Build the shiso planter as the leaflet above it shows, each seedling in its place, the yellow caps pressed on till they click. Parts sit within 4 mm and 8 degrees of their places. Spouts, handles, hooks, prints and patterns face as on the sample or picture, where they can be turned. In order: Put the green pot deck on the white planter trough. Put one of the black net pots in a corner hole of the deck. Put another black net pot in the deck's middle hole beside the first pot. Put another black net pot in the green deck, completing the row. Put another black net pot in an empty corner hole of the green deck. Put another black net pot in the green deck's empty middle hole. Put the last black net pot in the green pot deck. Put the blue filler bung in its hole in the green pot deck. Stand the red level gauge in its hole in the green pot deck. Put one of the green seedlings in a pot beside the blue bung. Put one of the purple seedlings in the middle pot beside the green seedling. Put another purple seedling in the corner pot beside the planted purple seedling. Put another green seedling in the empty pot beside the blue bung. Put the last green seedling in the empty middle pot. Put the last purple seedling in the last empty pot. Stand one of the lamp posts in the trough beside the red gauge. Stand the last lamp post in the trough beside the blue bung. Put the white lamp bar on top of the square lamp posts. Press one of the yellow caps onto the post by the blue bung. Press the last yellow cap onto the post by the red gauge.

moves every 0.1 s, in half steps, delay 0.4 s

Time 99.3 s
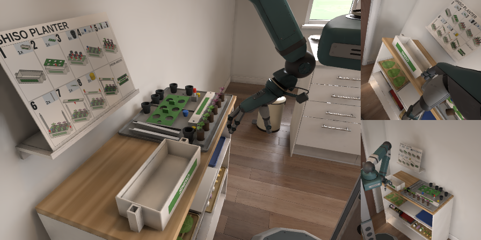C531 R549604407500600500400500509096t515488623i521606624m504606625e537474412

hold
R500502500
R500508500e500508500
R500516500e500516500
R502522501e500524500
R502530501e500530500
R500538500e500538500
R500544500e500544500
R500550500e497552501
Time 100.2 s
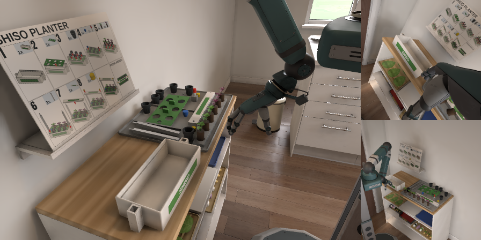C531 R549606407500600499400500509096t515488623i521606624m504606625e536476412

R500548500e497548501
R500544500e500544500
R500544500e500544500
R500542500e500542500
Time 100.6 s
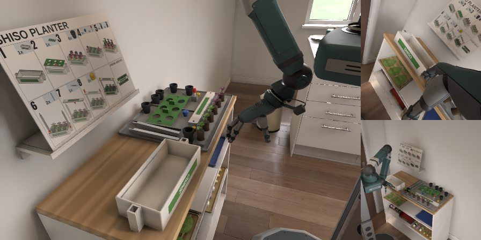C531 R550616407500600500400500509096t515488623i521606624m504606625e536487412

R500542500e500542500
R500542500e500542500
R500542500e500542500
R500540500e500540500
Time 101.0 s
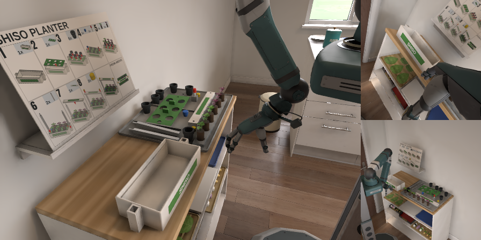C531 R550626407500600499400500509096t515488623i521606624m504606625e536497412

R500538500e500538500
R500538500e500538500
R499538502e500538500
R500538500e500538500
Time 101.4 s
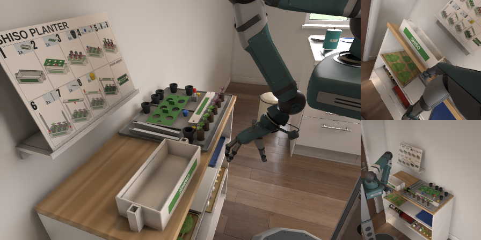C531 R550634407500600499400500509096t515488623i521606624m504606625e536504412

R500538500e500538500
R500538500e500538500
R500538500e500538500
R502538501e500538500
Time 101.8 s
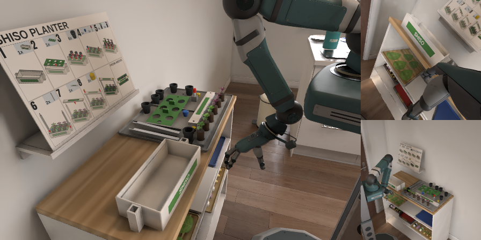C531 R549643407500600500400500509096t515488623i521606624m504606625e536512412

R502536501e502536501
R500538500e502538501
R500542500e500542500
R500544500e500544500
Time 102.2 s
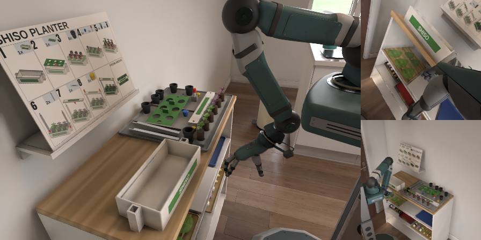C531 R549651407500600499400500509096t515488623i521606624m504606625e536521412

R500544500e500544500
R500544500e500544500
R500544500e500544500
R500544500e500544500
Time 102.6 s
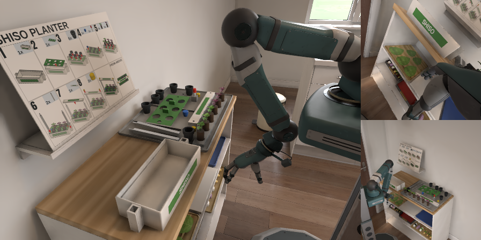C531 R550661407500600500400500509096t515488623i521606624m504606625e536532412

R500542500e500542500
R500540500e500542500
R500540500e500540500
R500536500e502536501
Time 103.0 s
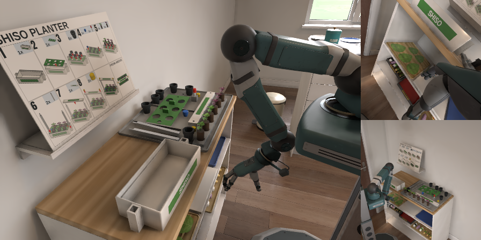C531 R550670407500600499400500509096t515488623i521606624m504606625e536539412

R500530500e504528501
R500524500e504522501
R500516500
R502508501
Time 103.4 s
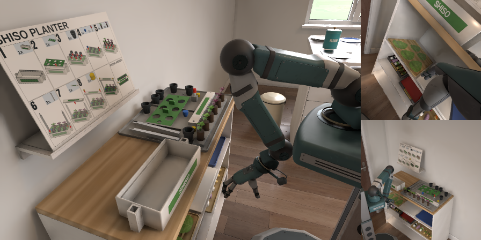C531 R549679407500600499400500509096t515488623i521606624m504606625e536549412

hold
hold
hold
R498498495500498500500t500508501i500493501m500492500
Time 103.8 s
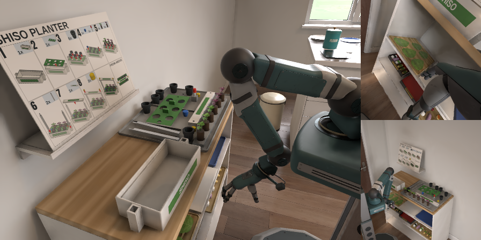C531 R549684407500600499400500509096t515488623i521606624m504606625e537553412

R496498488500494500500t500512501i500488501m500488500
R497498490t500513501i500486501m500488500
Rt500512500i500489500m500488500
Rt500512500i500489500m500488500
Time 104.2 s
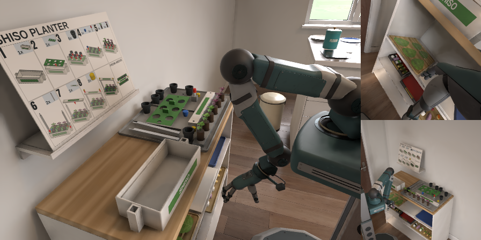C531 R550684407500600500400500509096t515488623i521605624m504606625e536554412

Rt500512500i500489500m500488500
Rt500504500i500499500m500499500
Rt501513499i500493499m500497499
Rt500499500i500499500m500499500
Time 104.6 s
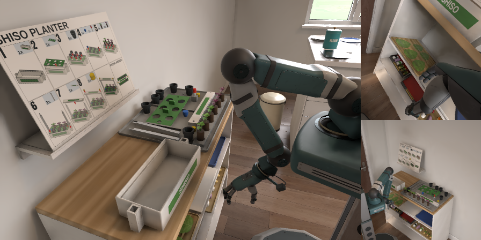C531 R549684406500600500400500506070t515504624i521589626m504590625e537553410

Rt500510499i500491499m500494499
R498500499t499498500i500499500m500496500
R492498499t500509499i500495500m500498500
R480494497501498498500t500496500i500502500
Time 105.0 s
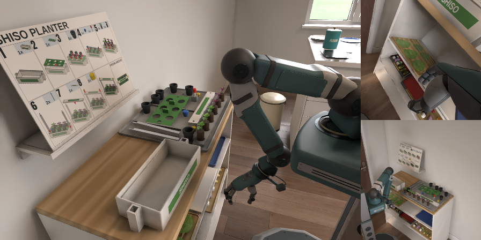C531 R549684406500600500400500506051t516516624i521580625m504583625e537553410

R462484495501496498500i500502500
R450470491501494496500m500499500
R447448481501490492500
R451428472502486488500
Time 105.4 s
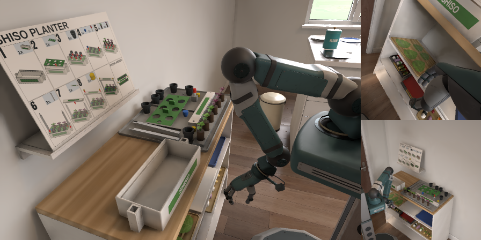C531 R548683405500600500400500506043t515520624i521576625m504579625e537552410

R462414470503484486500
R473408467503484486500
R479404469502484488500
R478404471503486491500
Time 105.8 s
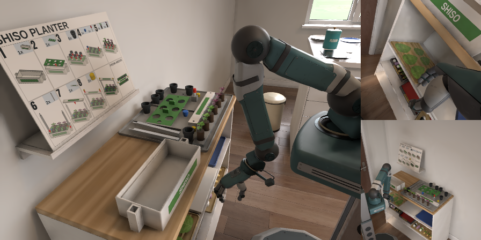C531 R537675402505600501400505500049t515515624i521578625m504579625e542538407

R480404474503486492500
R479404480504488495500
R479402486503490497500
R475404491504490501500
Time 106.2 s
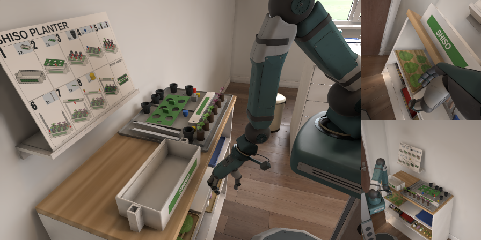C531 R532655396514599505402514488049t515515624i521579625m504578625e561513402

R465410492504492508500
R454418492502492511500
R444432491502492513500
R443446493502492513500
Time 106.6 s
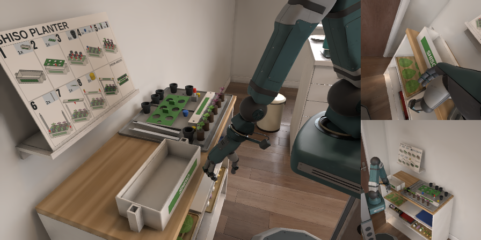C531 R527633392516598509404517480049t515515624i521579625m504578625e584499402

R445458493502494513500
R453468494502494511500
R464476494501496509500
R470480496501498509500
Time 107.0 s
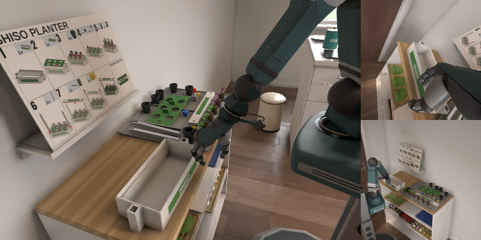C531 R515615390505599511404508474049t515515624i521579625m504578625e597494403

R480488497500498506500
R490494499
R496496499
hold
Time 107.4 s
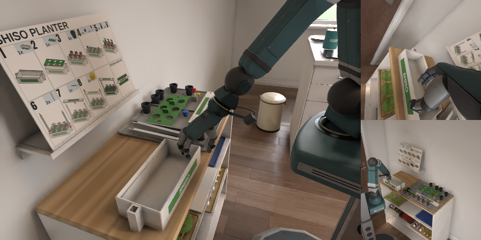C531 R507610389498599512404502471049t515515624i521579625m504578625e597495403

hold
R499500502
B501500497
B504500488
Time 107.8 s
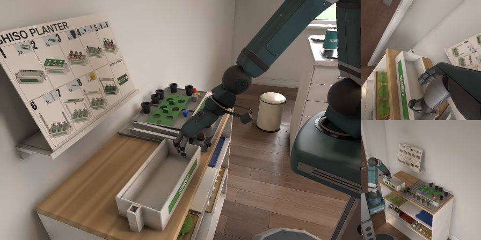C531 R505608388496599512405500470049t515515624i521579625m504578625e596495402

B507500476
B511500465
R499500502 B515499454
B518499445
R499500504500500500500 B520499438
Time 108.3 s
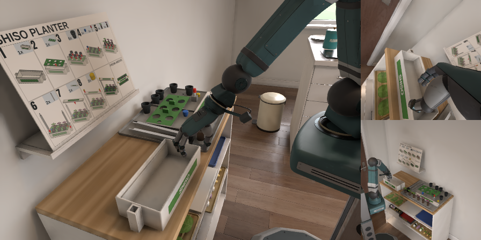C531 R504608390496599513404500472049t515515624i521579625m504578625e596495403

R501500503 B522499432
B523498426
B524498423
B525498423
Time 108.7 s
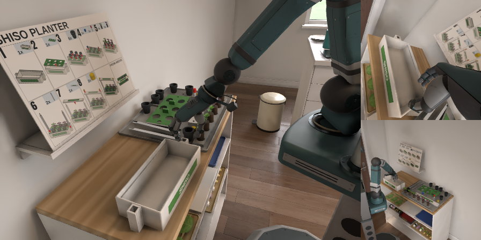C531 R500608412498599513401500485049t515515624i521579625m504578625e593495412

B525498425
B524498426
B522498430
B520498437
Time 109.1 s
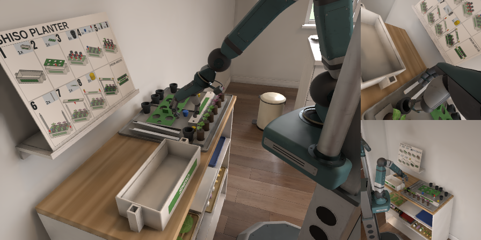C531 R500608452501599513400500510049t515515624i521579625m504578625e590495431

B518499445
B516499453
R500500500 B512499462
B508499473
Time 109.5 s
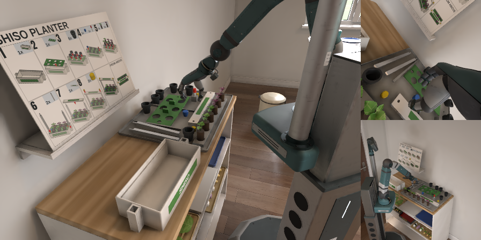C531 R507608483504599512404500529049t515515624i521579625m504578625e591495443

B505499484
R499498497
hold
R501500498
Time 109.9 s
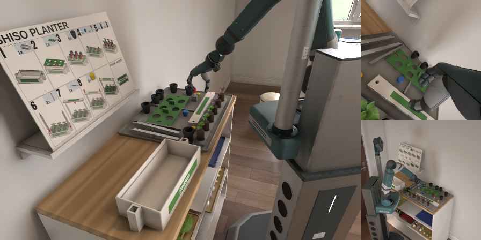C531 R516608505506599512410500543049t515515624i521579625m504578625e593495453

hold
hold
R493504502 B500500500
R482510502500498500500
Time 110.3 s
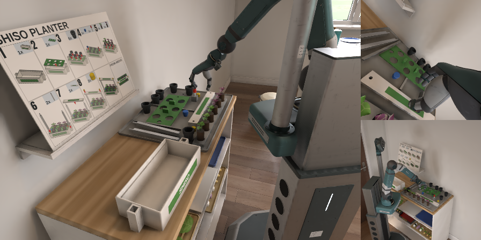C531 R518608508506599512411500545049t515515624i521579625m504578625e594495454

R466518507500496500500
R452528511500494500500
R436536513500494500500
R423542515500492500500
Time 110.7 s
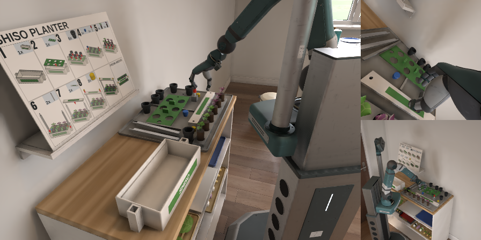C531 R518609508506599511411500545049t515515624i521579625m504578625e593495455

R416544515500492500500
R416546515501494503500
R423542515501494503500
R430538513
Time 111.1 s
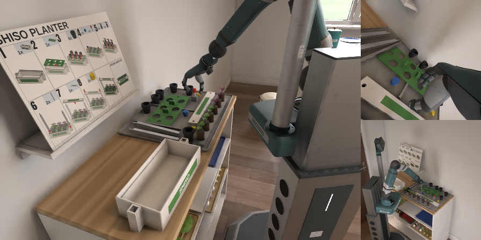C531 R508614510506599512409501542049t515515624i521579625m504578625e583499460

R439532510499496502500
R451528508502496501500
R461522508
R468516506499498502500
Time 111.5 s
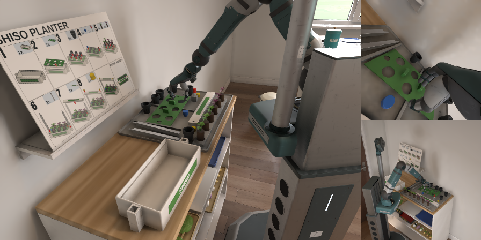C531 R490624514505599512407501537049t515515624i521579625m504578625e568509468

R478510503
R487506500
hold
R500500500
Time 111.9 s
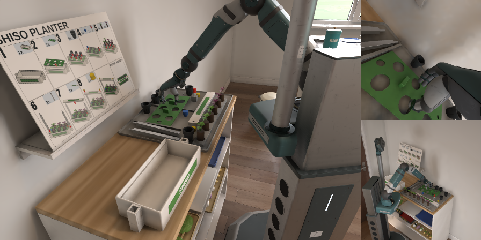C531 R479630516505599512406501534049t515515624i521579625m504578625e560516471

hold
hold
R508506503500500500500
R516516503
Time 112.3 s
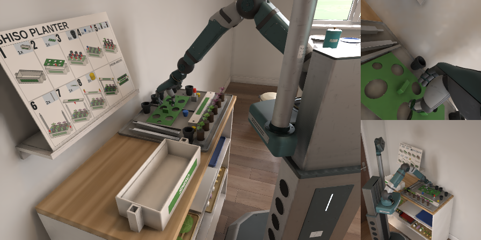C531 R475632516504599512406500534049t515515624i521579625m504578625e557519472

R516526503
R510532501500500500500t500507500i500494500m500495500
R504526501t500502500i500499500m500500501
R502516501t500506500i500497500m500499500
R500506500i500496500m500495500
R500502500m500495500
